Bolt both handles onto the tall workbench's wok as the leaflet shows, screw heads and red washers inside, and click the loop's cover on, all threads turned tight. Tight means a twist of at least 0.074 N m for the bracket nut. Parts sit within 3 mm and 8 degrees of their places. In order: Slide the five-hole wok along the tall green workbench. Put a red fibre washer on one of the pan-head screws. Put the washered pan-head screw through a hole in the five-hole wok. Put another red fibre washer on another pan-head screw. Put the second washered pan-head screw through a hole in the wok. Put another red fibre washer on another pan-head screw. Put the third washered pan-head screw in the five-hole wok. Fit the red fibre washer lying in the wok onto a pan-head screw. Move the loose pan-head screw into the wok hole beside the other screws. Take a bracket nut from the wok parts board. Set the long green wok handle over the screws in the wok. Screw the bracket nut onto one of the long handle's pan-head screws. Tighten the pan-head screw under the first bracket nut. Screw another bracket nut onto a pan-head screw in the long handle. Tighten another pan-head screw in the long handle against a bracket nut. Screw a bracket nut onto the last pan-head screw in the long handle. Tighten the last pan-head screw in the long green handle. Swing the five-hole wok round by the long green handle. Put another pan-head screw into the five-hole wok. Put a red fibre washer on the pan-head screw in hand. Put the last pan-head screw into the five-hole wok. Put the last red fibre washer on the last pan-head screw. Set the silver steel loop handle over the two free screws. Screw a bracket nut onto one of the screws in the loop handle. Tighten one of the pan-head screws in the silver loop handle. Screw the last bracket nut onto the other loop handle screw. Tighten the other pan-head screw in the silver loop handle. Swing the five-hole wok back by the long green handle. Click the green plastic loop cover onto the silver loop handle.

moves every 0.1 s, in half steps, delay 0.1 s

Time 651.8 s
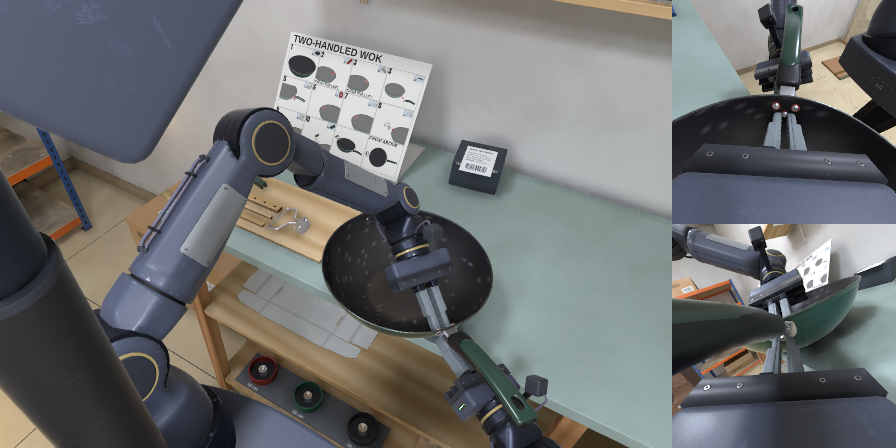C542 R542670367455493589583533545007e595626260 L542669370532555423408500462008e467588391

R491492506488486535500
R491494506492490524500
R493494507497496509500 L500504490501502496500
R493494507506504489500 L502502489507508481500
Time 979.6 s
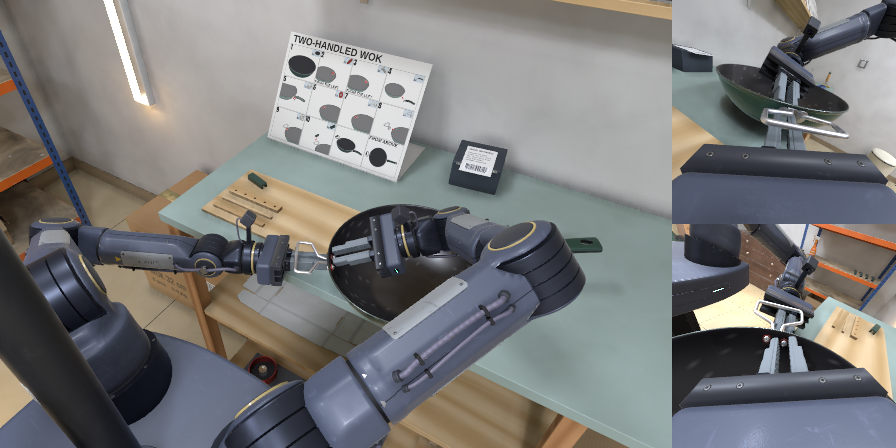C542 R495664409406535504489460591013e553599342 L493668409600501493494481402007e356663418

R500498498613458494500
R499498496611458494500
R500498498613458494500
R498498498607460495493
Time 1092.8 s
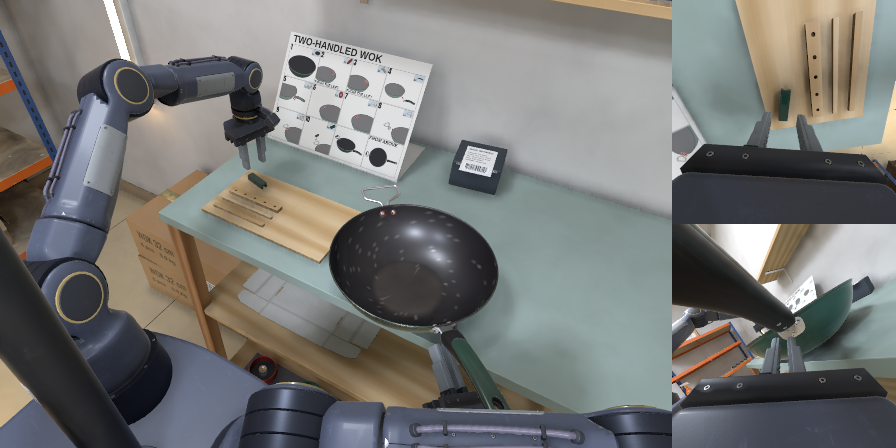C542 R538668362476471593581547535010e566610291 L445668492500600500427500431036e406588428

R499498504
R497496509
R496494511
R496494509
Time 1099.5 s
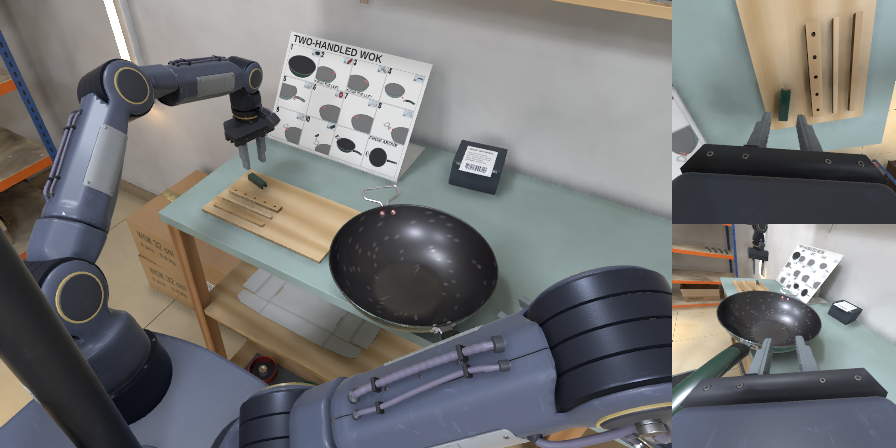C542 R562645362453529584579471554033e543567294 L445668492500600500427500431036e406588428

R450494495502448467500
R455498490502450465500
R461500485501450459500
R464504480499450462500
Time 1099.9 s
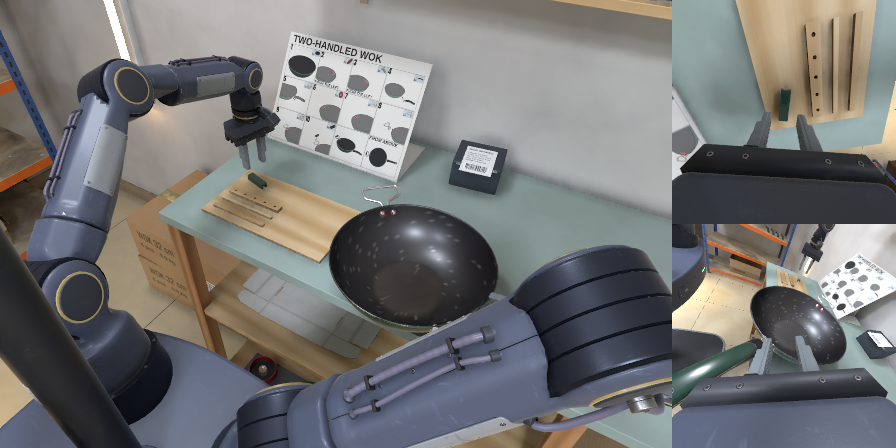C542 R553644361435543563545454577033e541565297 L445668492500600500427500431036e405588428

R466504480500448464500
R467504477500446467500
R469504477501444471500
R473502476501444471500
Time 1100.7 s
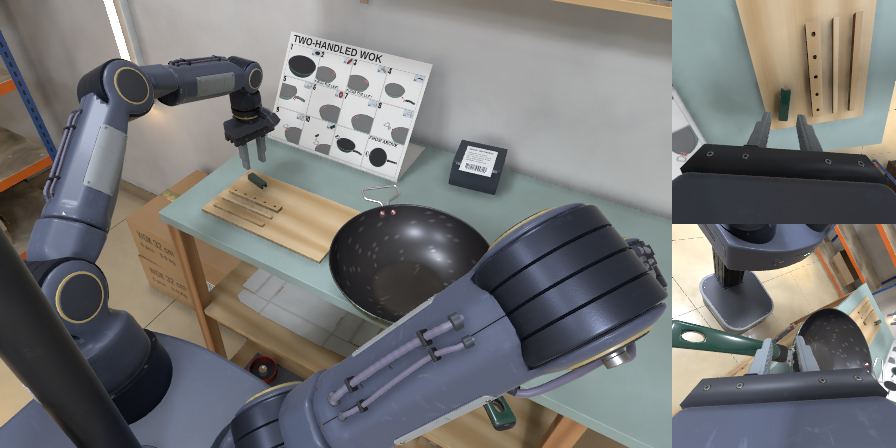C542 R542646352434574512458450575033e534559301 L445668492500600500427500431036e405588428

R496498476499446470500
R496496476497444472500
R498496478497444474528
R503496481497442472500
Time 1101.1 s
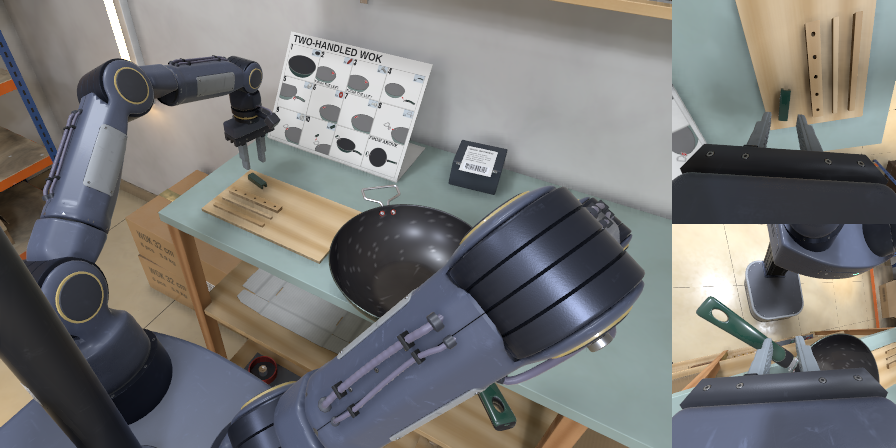C542 R542645348451586489423463551033e529556301 L445668492500600500428500431036e405588428

R509496484499444470500
R512494486499446470500
R514492487499446470500
R514492487495446470500
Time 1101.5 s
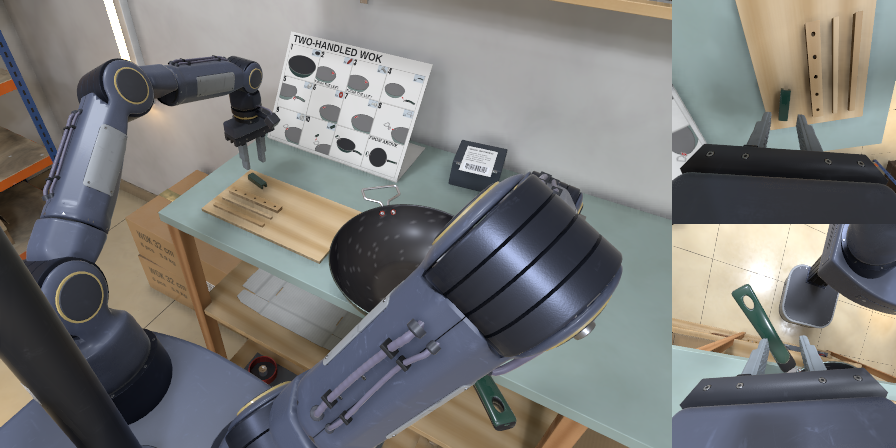C542 R544645345477594473403481516051e524553300 L445668492500600500427500431036e405588428

R512492490491446473500
R511492492490458479500
R507494495491468485500
R503496495495484493500
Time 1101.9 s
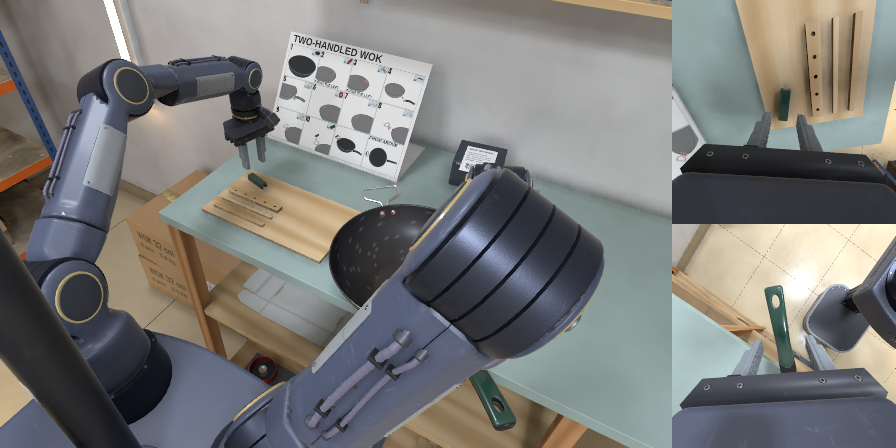C542 R547643343504594465401498483061e520551298 L445668492500600500428500431036e405588428

R502498498497494496500
hold
hold
R497512496 L499516496500500500489
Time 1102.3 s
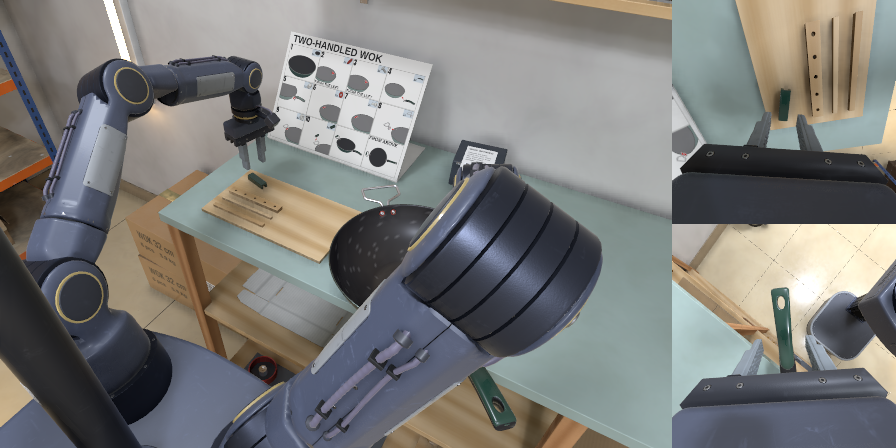C542 R547643343508593464402500478061e520551299 L445668492500600500427500431036e405588428

R497526496 L501534496
R497538496 L501544496
R497542496 L504540497
R497544496 L501532496
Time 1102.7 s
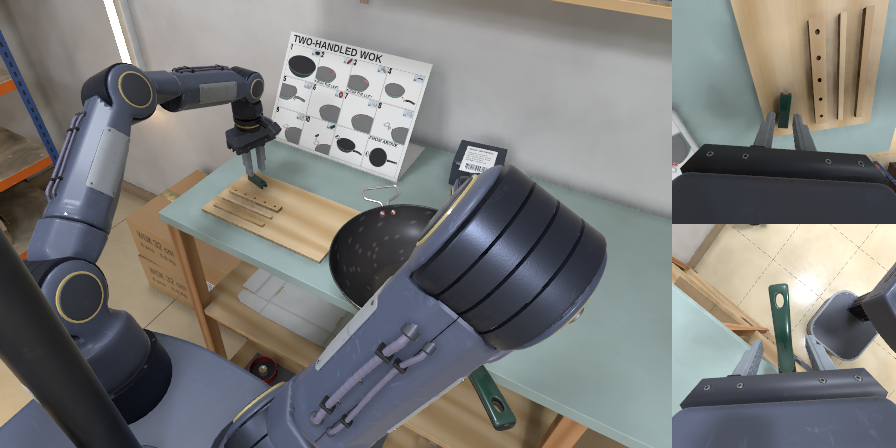C542 R547649343508593464402500478061e522551300 L446674492500600500428500431025e406590429

R497542496500500500500 L499524496
R497534496 L497518496
R497524496 L498512498
R498512498
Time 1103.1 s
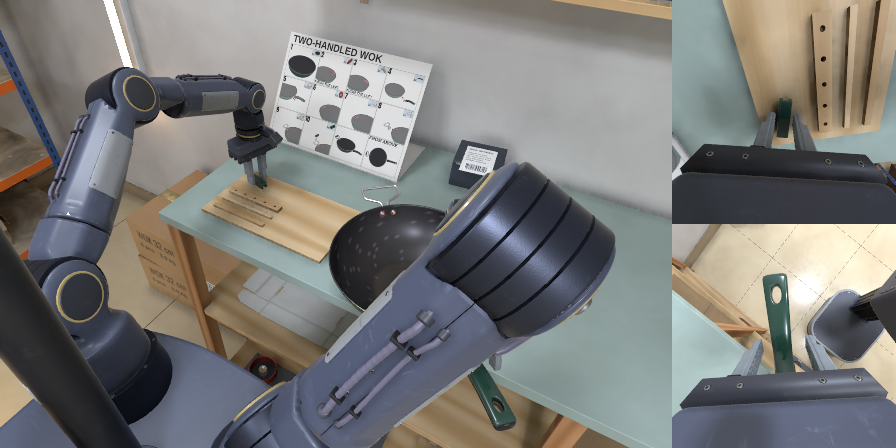C542 R547657342508593463402500478061e525553304 L446680492500600500427500431025e406592430

hold
hold
R500498498500500500460 L500498498500500500475
R500498498500500500460
R500498498500500500460
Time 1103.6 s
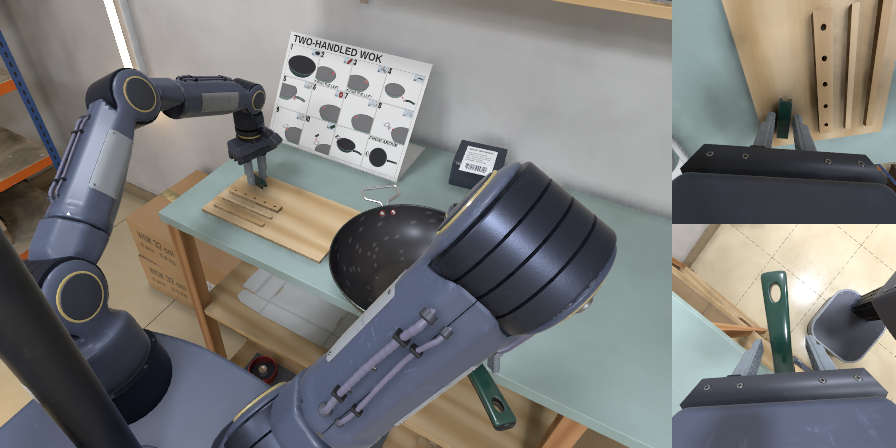C542 R547658342508593463402500478061e526554305 L446680492500600500427500431025e406592430

hold
hold
R500500498500500500460
R500500498500500500465
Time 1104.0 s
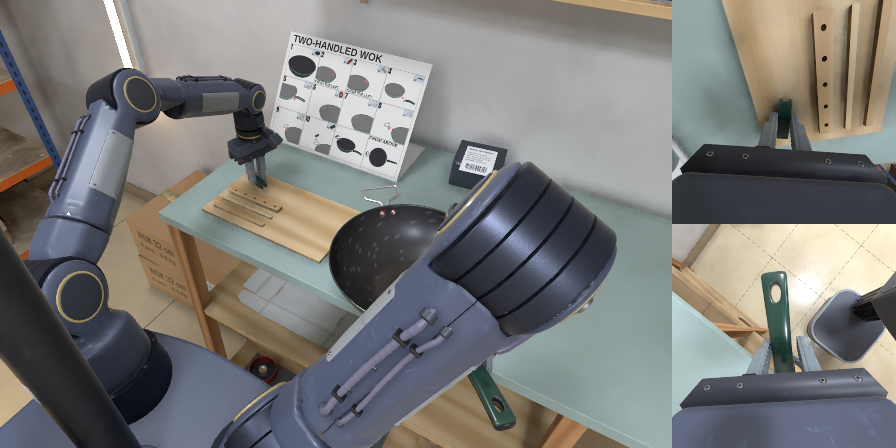C542 R547658342508593463402500478029e526554305 L446680492500600500427500431017e407593430

hold
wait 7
R502500500 L500486498
R508500501500498500500 L500472498
R517500505500494500500 L500458498
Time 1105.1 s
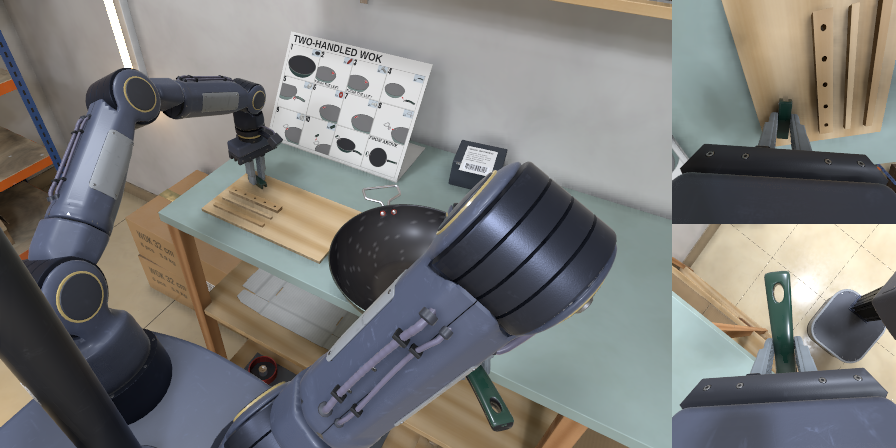C542 R547658342508593463402500478028e526554305 L446679492500600500427500431017e407592430

R525500506500492500500 L502452498
R532500508500488500500 L506446491
R541500511500486500500 L513440483
R547500514500484500500 L520436474
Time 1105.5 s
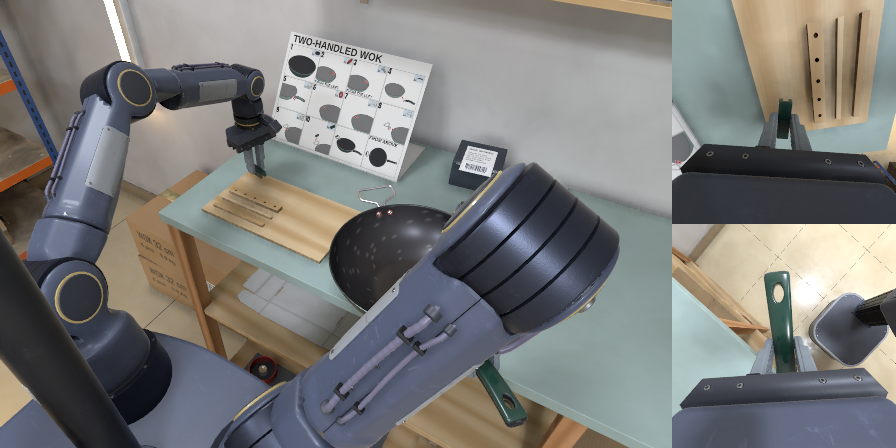C542 R552658344510593464404500472028e527555306 L446670491500600500427500431017e406588428

R550500517502484500500 L523434471
R555500521502482500500 L525434469
R558500526500480500500e527520513 L525434467
R560500530500480498500 L527436467500502500500
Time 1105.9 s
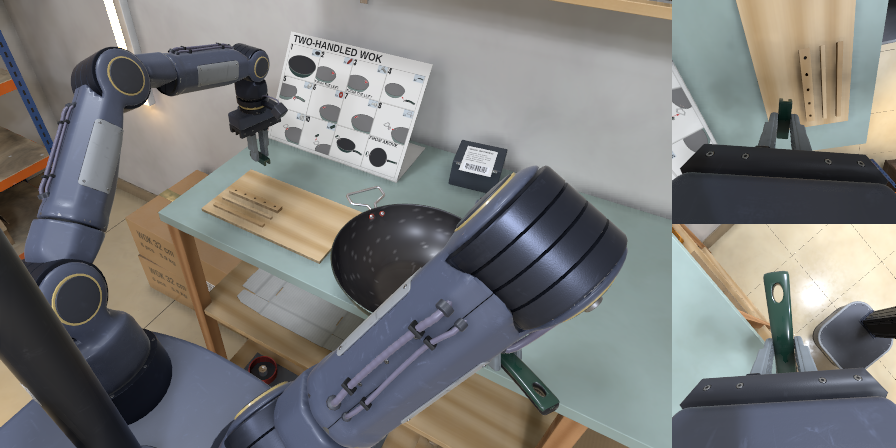C542 R562658348515593466409499458028e531557308 L451657486500600500427500431017e407580423

R563500531500478498500 L528440464500508500500
R563500533502478498500 L533460457500518500500e503480485
R564500537502478498500 L540476452500528500500e504484487
R562500542502478498500 L545488445500536500500e508488488
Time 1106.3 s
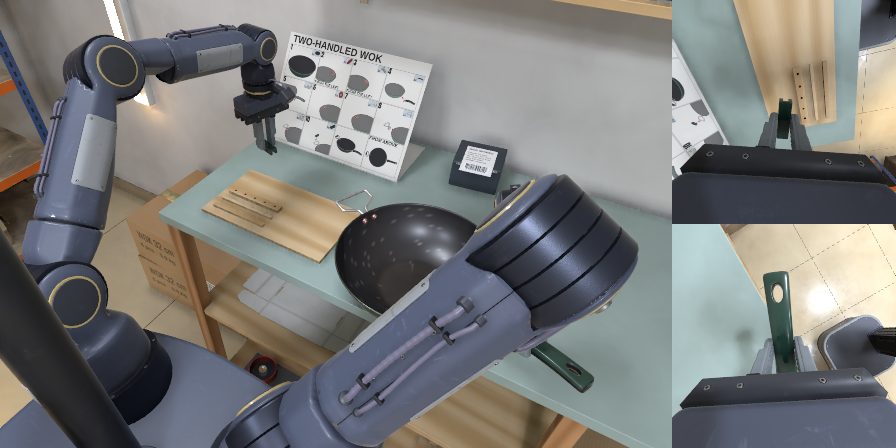C542 R574658354521593469418499442028e536561311 L457646479500600500424500435017e408574419

R559500544502478500500 L545492445500540500500e510488488
R555498545500478498500 L545496445498540500500
R553498545502480498500 L547496445498542500500
R549500546502480498500 L547496443500542500500
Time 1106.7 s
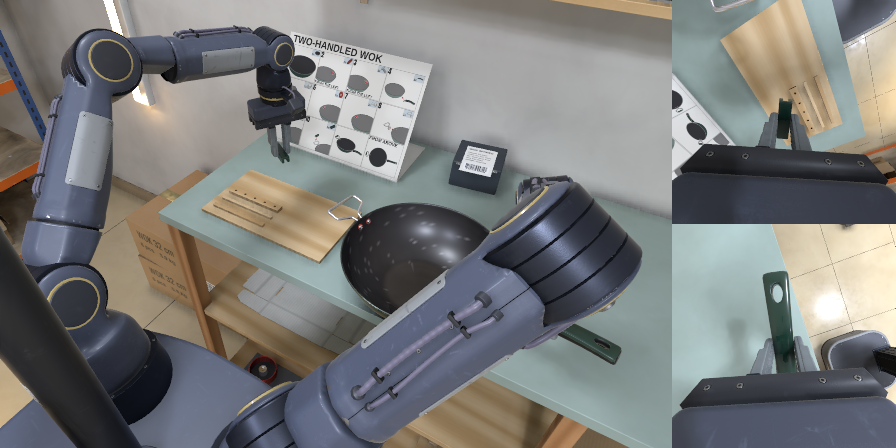C542 R587658363526593474431499428028e541566316 L467644468500600500409500458017e410572416

R547498546502480498500 L547494443500542500500
R540498544502482498500 L545494443500540498500
R536500542502484500500 L545496445500540498500
R529498539502486498500 L545496445500542500500
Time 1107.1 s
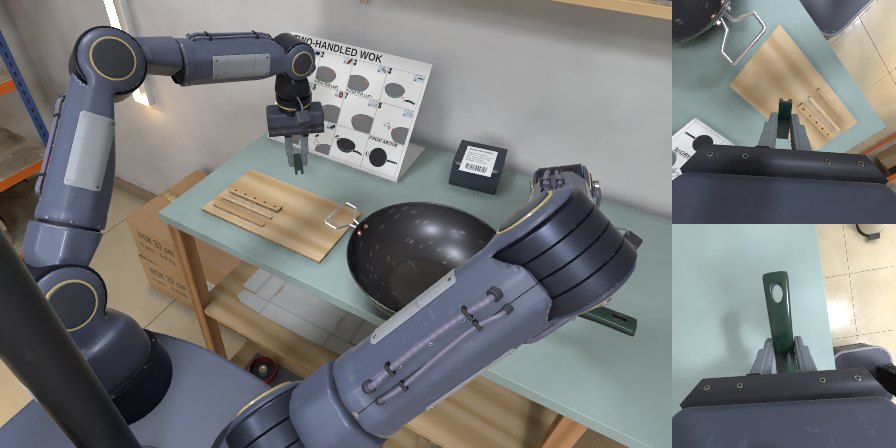C542 R596658373530593479444499417028e545572322 L477644457500600500401500487017e413570414

R525498536502488498500 L547496443500542500500
R521500529500492498500 L545496445500540500500
R516500521500492498500 L545496445500540500500
R511498514502494498500 L543498446500540500500e526510499
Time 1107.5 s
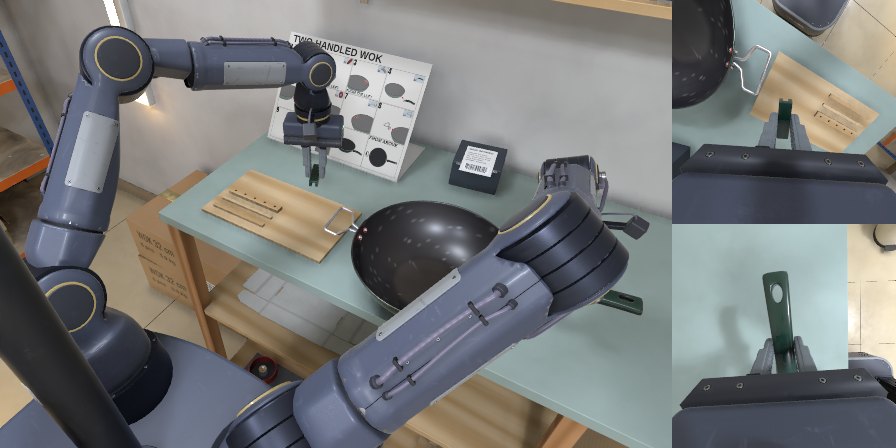C542 R602658381533593482454499411028e547577326 L487643446500600500401500516017e417569412

R506498509 L540502450500538500500
L528514462500528498500
L518526476500516498500
L504536491500506500500
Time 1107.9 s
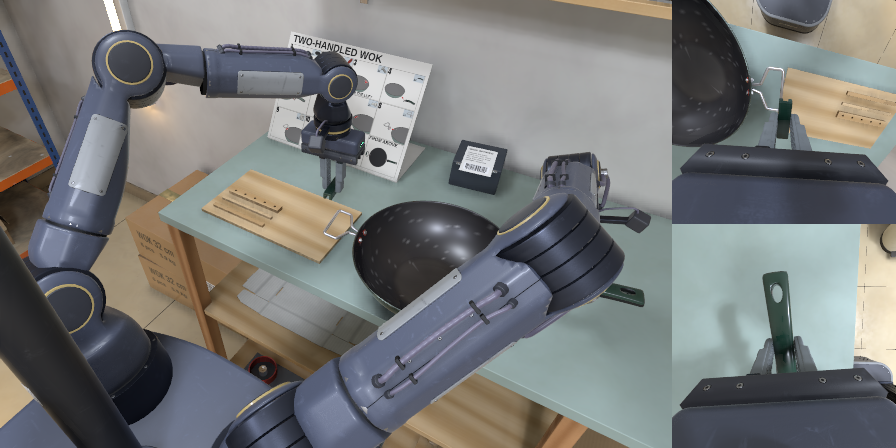C542 R604658383534593484458499409028e547578327 L495644436500600500409500541017e422571411

L499542496
L498536498
L498526500
hold
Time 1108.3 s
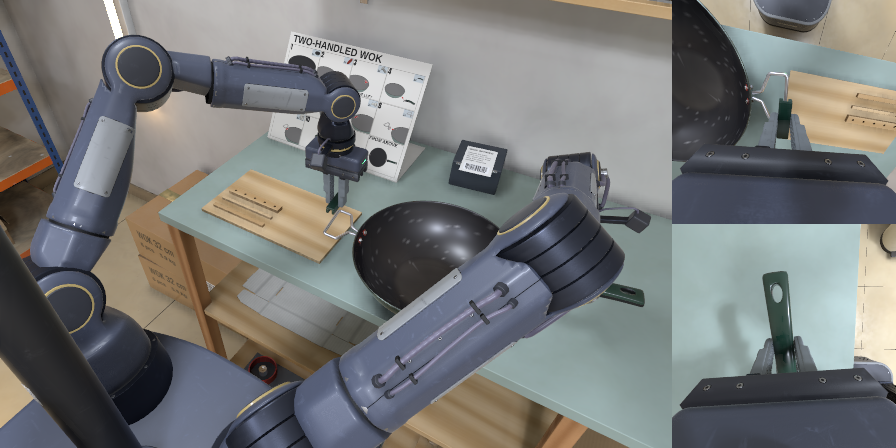C542 R604658383534593484458500409028e547578327 L496652435500600500410500543017e424573413

hold
L498498498
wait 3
L496498501
hold
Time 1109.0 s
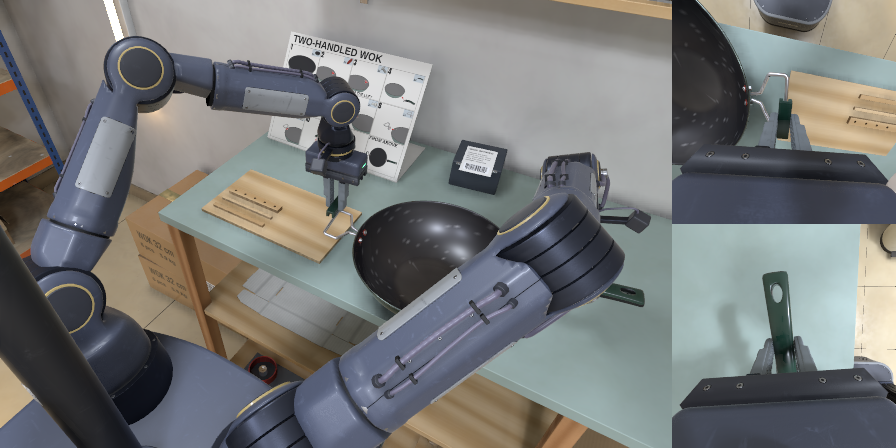C542 R604658383534593484457500409028e547578327 L496654435500600500410500543017e424573413

hold
hold
L495502495
L492506489500498500500
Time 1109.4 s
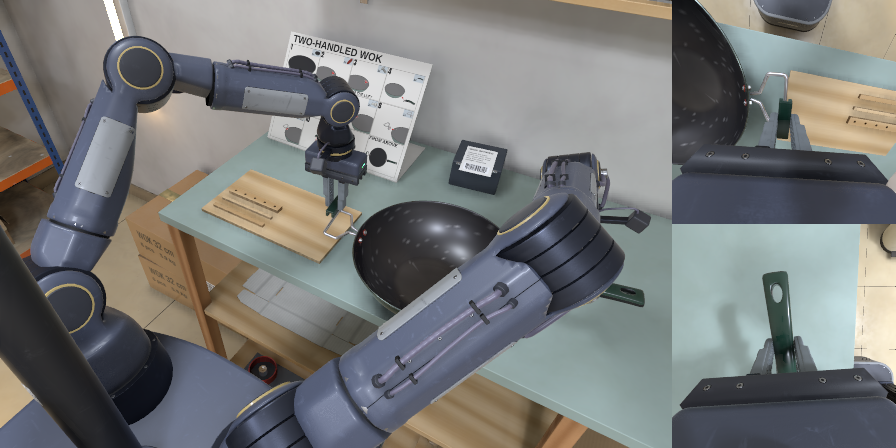C542 R604658383534593484457500410028e547578327 L496654435500600500410500543017e424573413

L489508484
L489508482500496500500
L491506485
L492504489
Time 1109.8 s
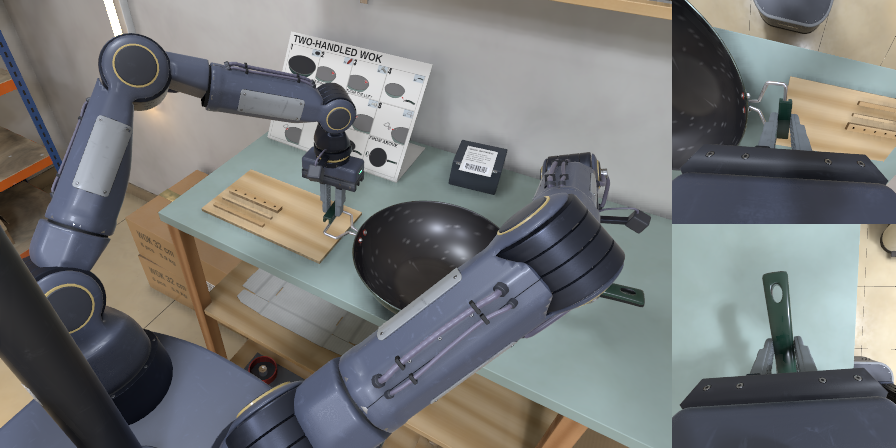C542 R604658383534593484457500410028e547578327 L494655432500600500409500542017e423572412

hold
hold
L498498498500498498500
hold
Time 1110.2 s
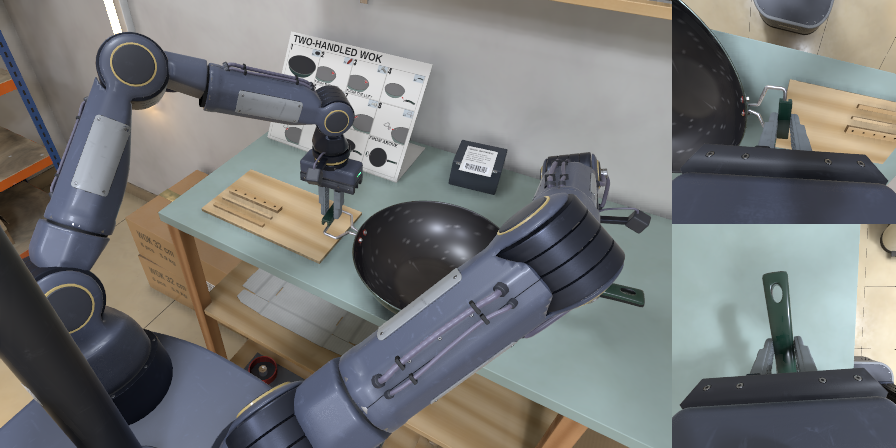C542 R604658383534593484457500410028e547578327 L494656431500600500409500541017e422572412

L498498498500500500500
hold
hold
R500500500500502500500 L498504500
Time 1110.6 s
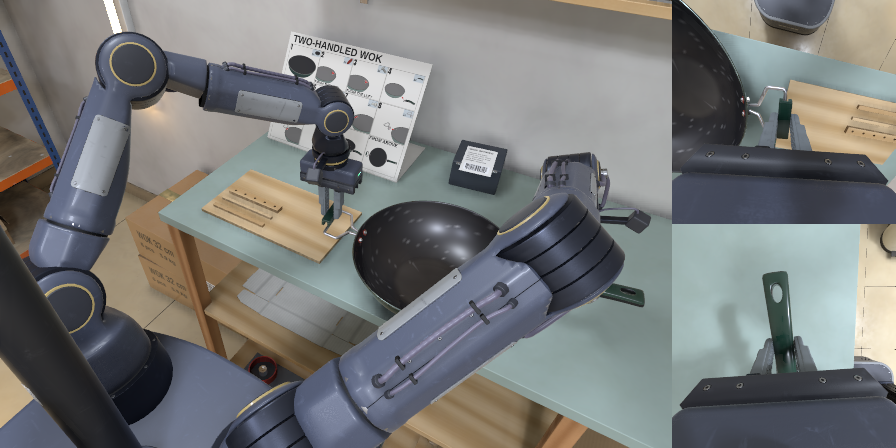C542 R604658383534593484457500410028e547578327 L494656431500600500409500541017e422571412

L498508500
L498512498
R498498498 L498512498
L498510498
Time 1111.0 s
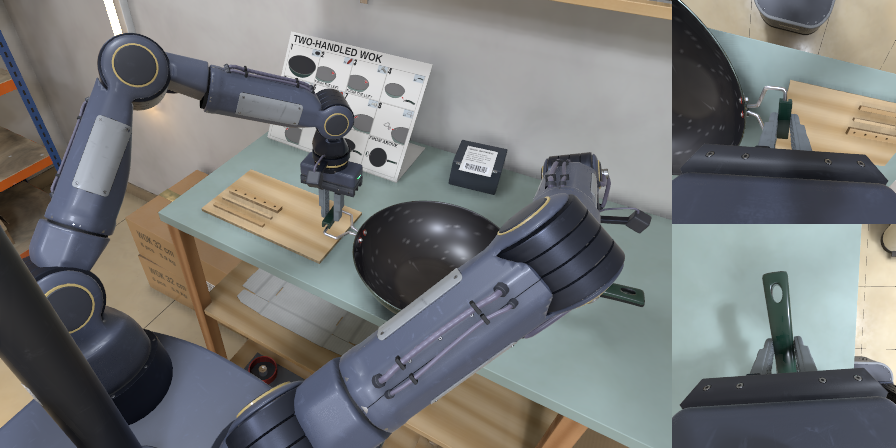C542 R604658383534593484458500409028e548578327 L494658431500600500409500541017e422572412

L498508500
L498508500
L498508498
L496506499
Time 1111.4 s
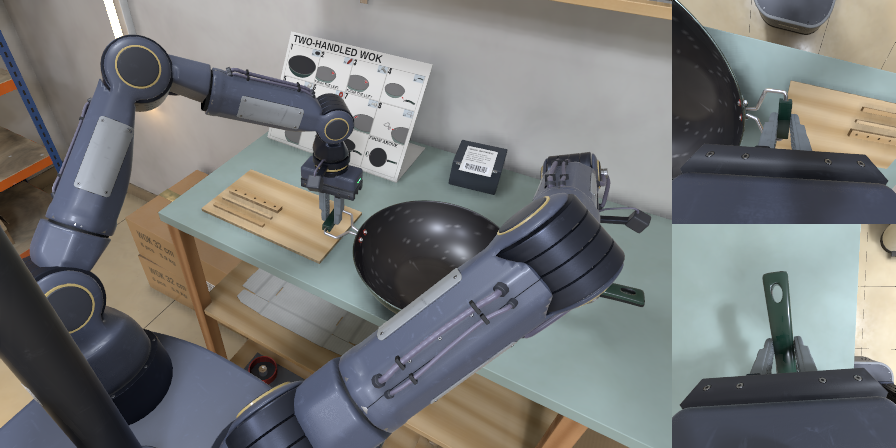C542 R604658383534593484457500410028e547578327 L494660431500600500409500541017e423573413

L496508499
L496510499
L496512499
L498516498
L498518498
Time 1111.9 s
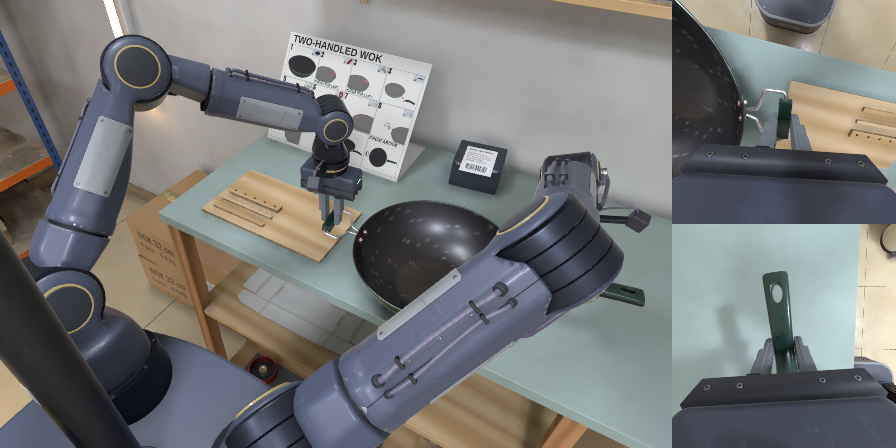C542 R604658383534593484457500410028e547578328 L494660431501600500409500541017e423573413

L498518498
L498518498
L498520498
hold
hold
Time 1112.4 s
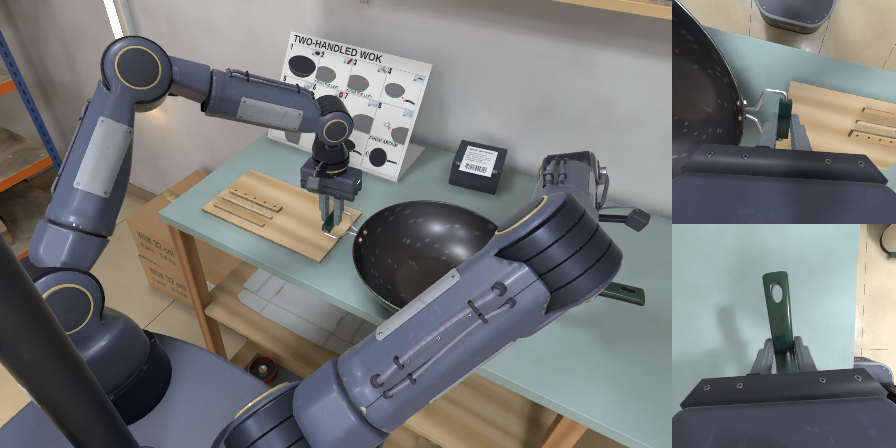C542 R604657383534592484457500410028e547578328 L494660431500600500409500541017e423573413

L498512498
L498506498
L498500498
L498494498
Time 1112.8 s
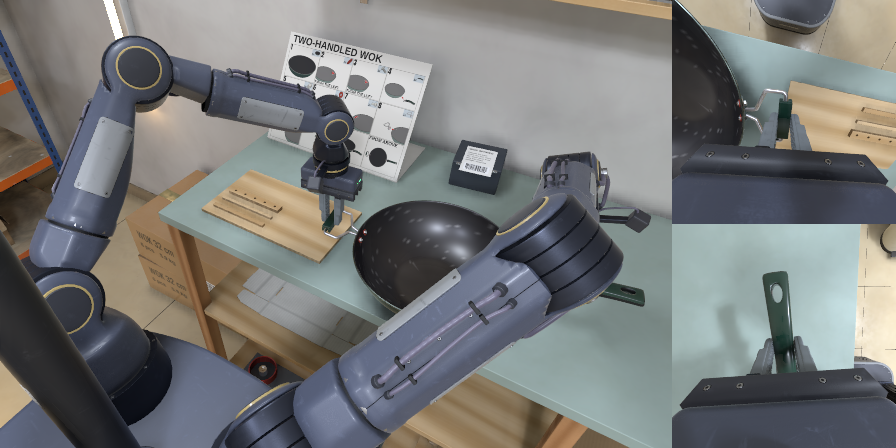C542 R604658383534593484457500410028e547578328 L494660431500600500409500541017e423573413

hold
hold
L496496499
hold
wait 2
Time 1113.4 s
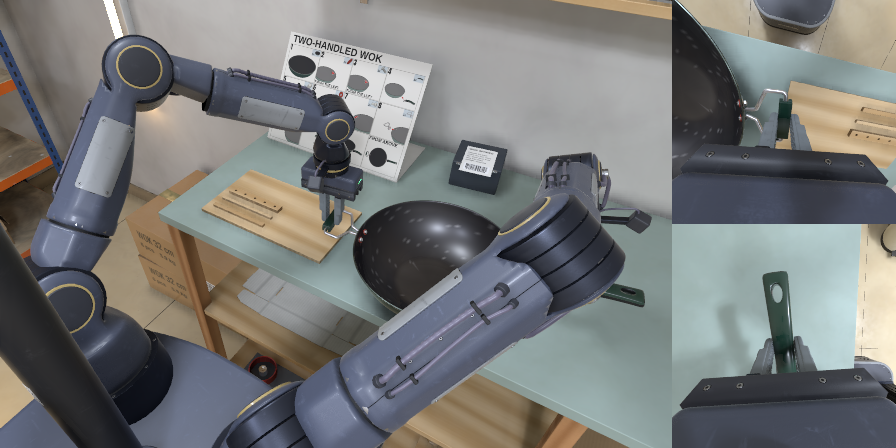C542 R604658383533593484458500409028e547578327 L494660431500600500409500541017e423573413

L496498499
hold
R498498498500504500532 L496498499500500498522
hold
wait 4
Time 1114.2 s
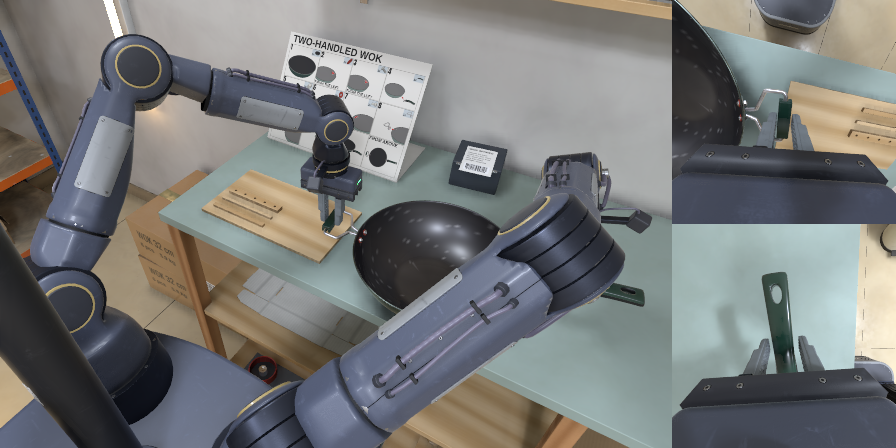C542 R604658383533593484457500410048e547578327 L494660431500600500409500541028e423572413

hold
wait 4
R496496499
hold
hold
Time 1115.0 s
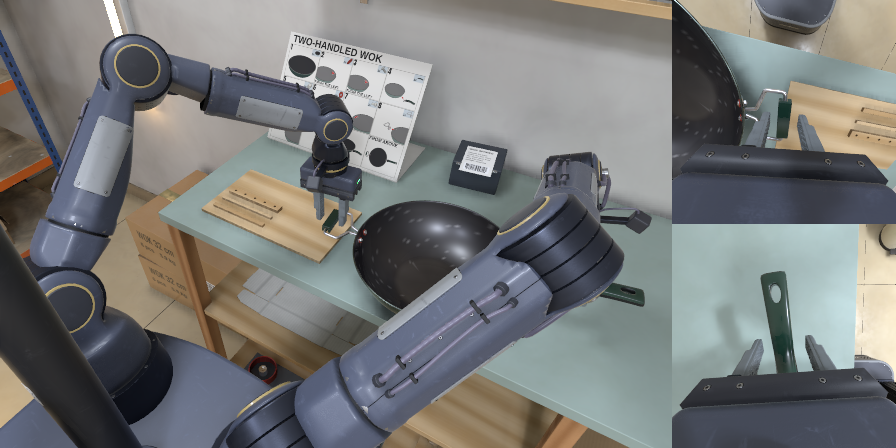C542 R604658383533593483456500410060e547578328 L494660431500600500409500541039e423572413

hold
R498482500 L498482500
R498464498 L498464500e494496499
R498444498 L496446499e489490496
R497436492 L491438496
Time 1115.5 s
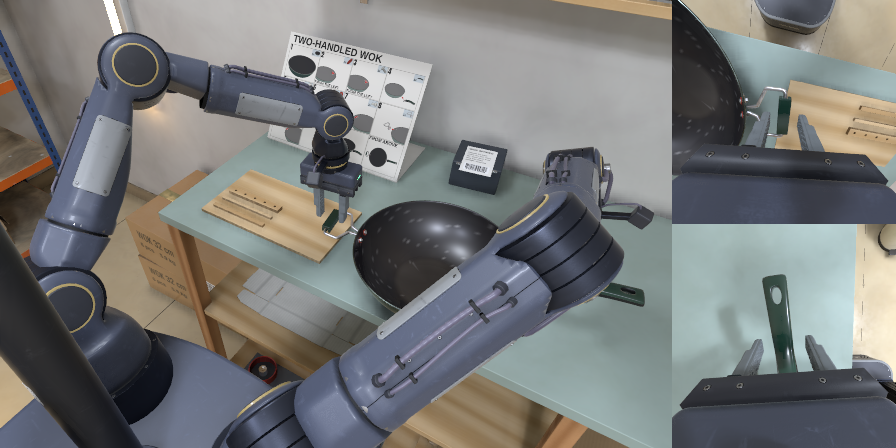C542 R604655383533593483456500410060e547577327 L494656431501600500409500541039e422572412

R499424482 L480426491
R500420467 L469420485
R502414455 L456416483
R501416451e485470460 L454416480
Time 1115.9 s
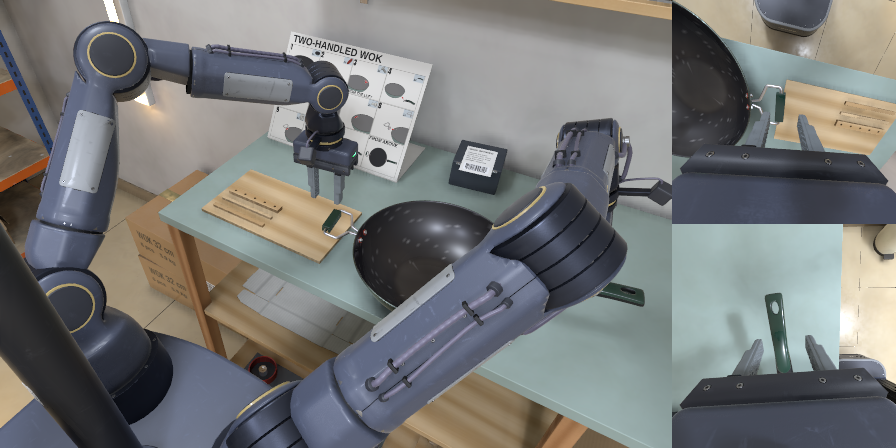C542 R604640380533593483456500410060e544572323 L491642430501600500409500541039e416566409

R500428457e488478466 L458430483
R501452469 L469452487
R501474484 L483476495
hold
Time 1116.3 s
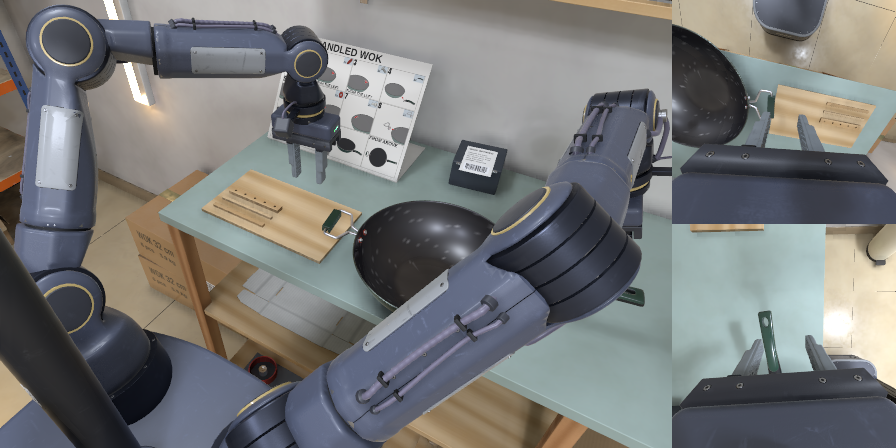C542 R605626371533593484456500410060e541566316 L483628426501600500409501541039e408559403

hold
hold
hold
hold
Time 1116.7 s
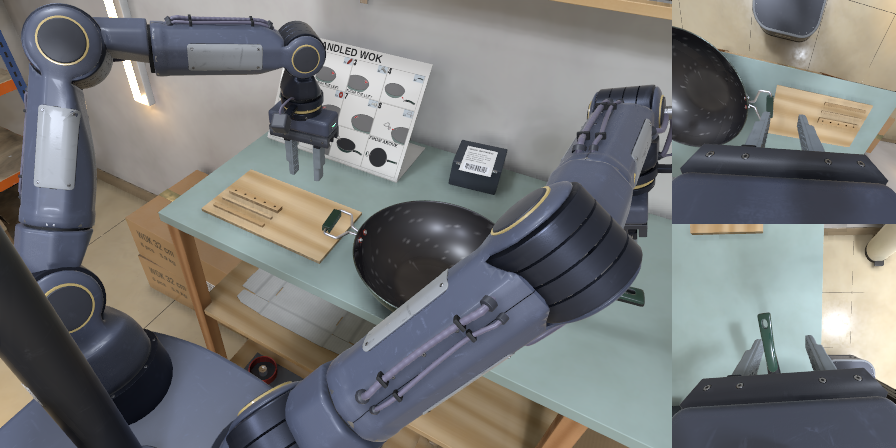C542 R605625371533593483456500410060e541566316 L482627426500600500409500541039e408559403

hold
hold
hold
hold
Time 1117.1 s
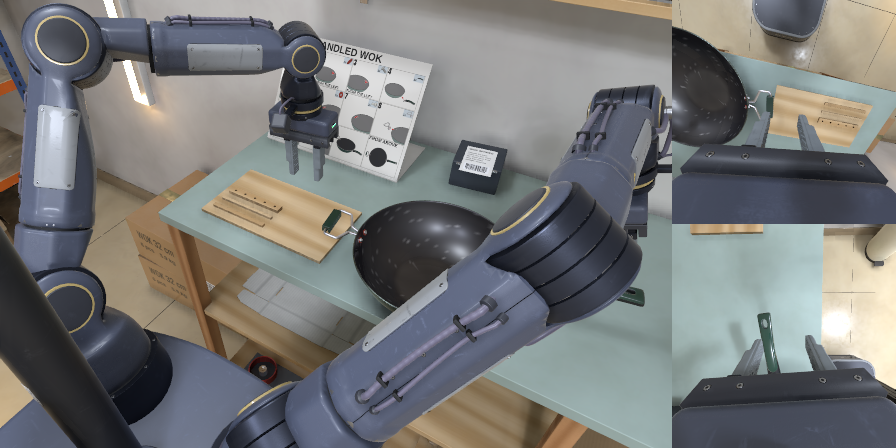C542 R605625371533593483456500410060e540566316 L482627426500600500409500541039e408559403

hold
hold
hold
hold
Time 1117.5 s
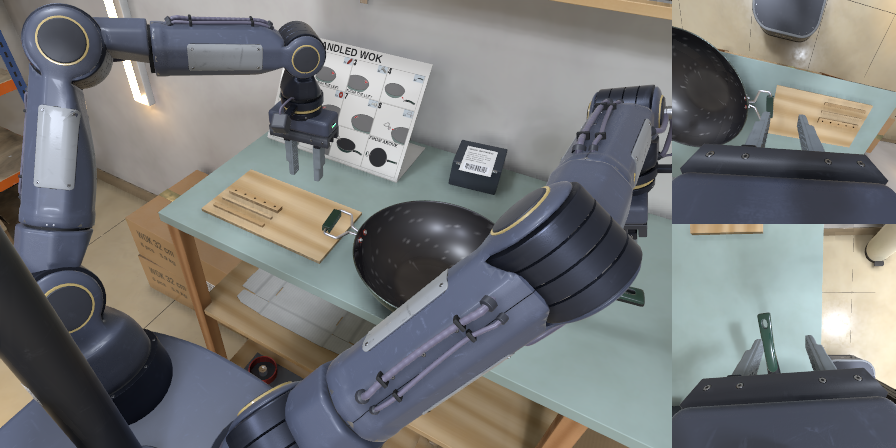C542 R605625371533593483456500410060e540566316 L482627426500600500409500541039e408559403

done
